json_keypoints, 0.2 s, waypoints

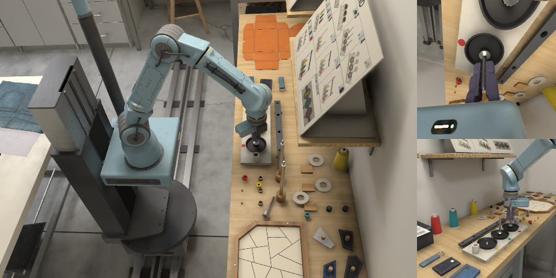R 529 -48 73, 0 0 -100, 83 55 0, 7. Base. Camera 535 -960 1169, -13 63 -77, 99 8 -10
{"arm": {"points": [528.5, -47.5, 193.2, 517.9, -55.1, 73.1, 540.0, -40.4, 73.2]}, "base": [0.0, 0.0, 0.000]}

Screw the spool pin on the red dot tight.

{"arm": {"points": [528.3, -48.9, 192.2, 518.3, -49.3, 72.2, 538.2, -47.6, 72.2]}, "base": [0.0, 0.1, 0.000]}
